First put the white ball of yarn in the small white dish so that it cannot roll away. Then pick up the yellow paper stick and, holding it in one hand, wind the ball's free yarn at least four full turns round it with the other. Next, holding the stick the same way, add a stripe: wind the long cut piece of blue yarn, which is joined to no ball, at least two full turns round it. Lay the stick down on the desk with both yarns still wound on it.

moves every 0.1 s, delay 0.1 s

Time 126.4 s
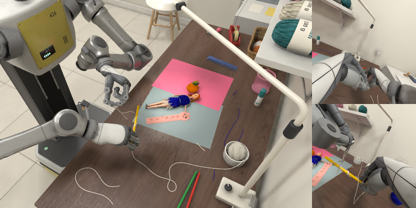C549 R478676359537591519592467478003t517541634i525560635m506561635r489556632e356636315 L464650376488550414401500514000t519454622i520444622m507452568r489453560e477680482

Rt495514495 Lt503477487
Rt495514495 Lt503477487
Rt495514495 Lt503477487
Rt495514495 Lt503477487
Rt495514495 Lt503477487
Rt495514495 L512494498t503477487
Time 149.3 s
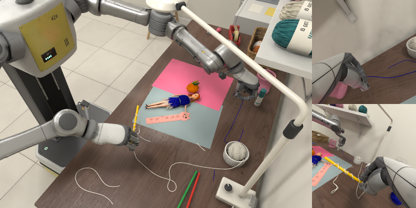C549 R478676359537591519592467478003t517541634i525560635m507561635r489556632e356637315 L592684418504600499406505534000t519454622i520444622m507452568r489453560e502637491

Rt495514495e502497502 L499487501t503477487e498486494
Rt495514495e502497503 L499490501t503476487e497488494
Rt495514495 L498493502t503476487e498493494
Rt495514495 Lt503477487
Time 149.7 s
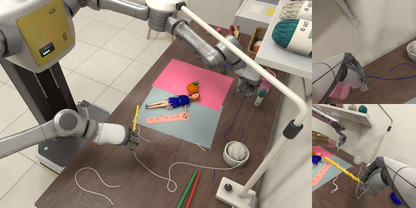C549 R478676359537591520592467478003t517541634i525560635m507561635r489556632e356635315 L592679418504600499406505534000t519454622i520444622m507452568r489453560e502631490

Rt495514495 Lt503477487
Rt495514495 L499499501t503477487
Rt495514495 Lt503476487
R499498501t495514495 Lt503476487
Rt495514495 Lt503477487
Rt495514495 Lt503477487
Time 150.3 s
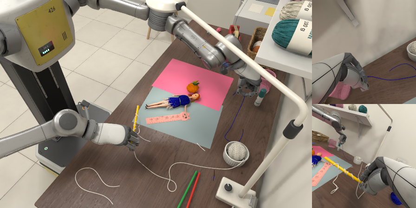C549 R478676359537591519592467478003t517541634i525560635m507561635r489556632e356635316 L592679418504600499406505534000t519454622i520444622m507452568r489453560e502631490

Rt495514495 L495499500498499500500t503477487
Rt495514495 L484500497496499501500t503476487
Rt495514495 L472501493493499502500t503476487
Rt495514495 L461502489490499503500t503476487
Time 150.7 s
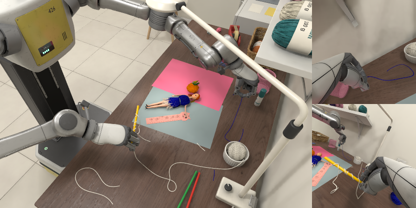C549 R478676359537591520592467478003t517541634i525560635m507561635r489556632e356635316 L588679416504600495406505533000t519454622i520444622m507452568r489453560e503632494

Rt495514495 L455503488488498504500t503477487
Rt495514495 L452504488486498504500t503477487
Rt495514495 L452504488485498505500t503477487e495524524
Rt495514495 L453505489484498506500t503476487e493525522
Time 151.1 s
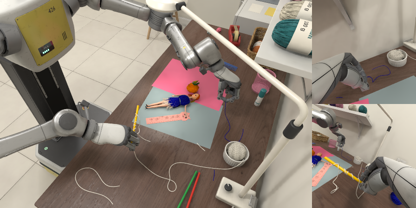C549 R478676359537591520592467478003t517541634i525560635m507561635r489556632e356635316 L569681410500597477405507529000t519454622i520444622m507452568r489453560e502641507

Rt495514495 L453505490484498506500t503476487
Rt495514495 L452506491483498506500t503477487
Rt495514495 L452506491483498506500t503477487
Rt495514495 L453506491483498506500t503477487
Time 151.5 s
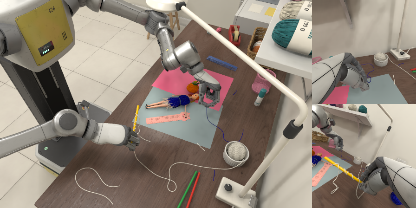C549 R478676359537591520592467478003t517541634i525560635m507561635r489556632e356635316 L549683404494589454403506524000t519454622i520444622m507452568r489453560e498653516

Rt495514495 L453506491483497506500t503476487
Rt495514495 L452507491483497505500t503476487e475540507
Rt495514495 L452507490483498505500t503476487
Rt495514495 L452507490483498505500t503477487
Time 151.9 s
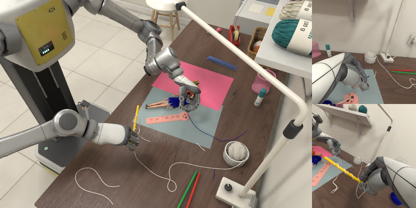C549 R478676359537591520592467478003t517541634i525560635m507561635r489556632e356635316 L529685399491574434402505518000t519454622i520444622m507452568r489453560e489670521

Rt495514495 L452507491484498505500t503477487
Rt495514495 L451508493486498505500t503477487
Rt495514495 L450509496489499504500t503476487e460535500
Rt495514495 L449509500492499502500t503476487e463529502
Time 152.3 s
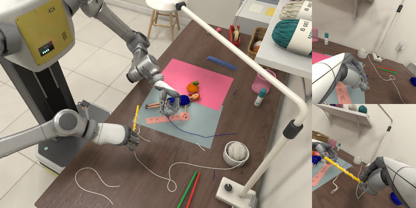C549 R478676359537591519592467478003t517541634i525560635m507561635r489556632e356635316 L508688395489558419401501515000t519454622i520444622m507452568r489453560e473688521

Rt495514495 L449508502494500501500t503477487
Rt495514495 L450506502495500501500t503477487
Rt495514495 L451502501497500502500t503476487
Rt495514495 L451495500498500501500t503477487e472515493
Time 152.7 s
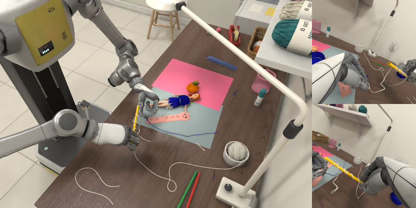C549 R478676359537591519592467478003t517541634i525560635m507561635r489556632e356635316 L487691395489551415401501513000t519454622i520444622m507452568r489453560e457700521

Rt495514495 L453487498t503477487e479510488
Rt495514495 L457479495t503477487e486507481
Rt495514495 L463473492t503477487e492503473
Rt495514495 L473468489t503477487e502498468
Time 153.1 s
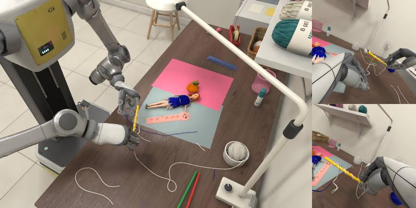C549 R478676359537591519592467478003t517541634i525560635m507561635r489556632e356635316 L468684393489550414401501513000t519454621i520444622m507452568r489453560e446705516

Rt495514495 L483468488t503477487e517490470
Rt495514495 L489473491t503477487e527485477
Rt495514495 L494481495t503477487e525486486
Rt495514495 L497491498t503477487e514492493
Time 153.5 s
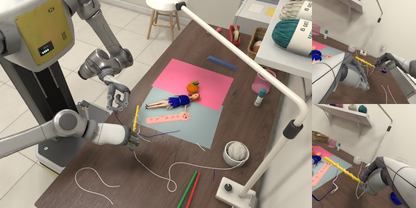C549 R478676359537591519592467478003t517541634i525560635m507561635r489556632e356635316 L461672388489550414401501513000t519454621i520444622m507452568r489453560e451702504

Rt495514495 Lt503477487e505497498
Rt495514495 Lt503477487
Rt495514495 Lt503477487
Rt495514495 Lt503477487
Rt495514495 Lt503477487
Rt495514495 L501499501t503477487
Rt495514495 Lt503477487
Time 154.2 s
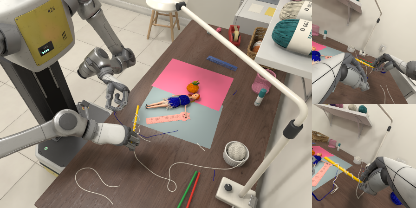C549 R478676359537591519592467478003t517541634i525560635m507561635r489556632e356635316 L461671388488550414401501514000t519454621i520444622m507452568r489453560e454700503

Rt495514495 Lt503477487
Rt495514495 Lt503477487
Rt495514495 Lt503477487
Rt495514495 Lt503477487
Rt495514495 L500491502t503477487
Rt495514495 L501479503t503477487e510493489
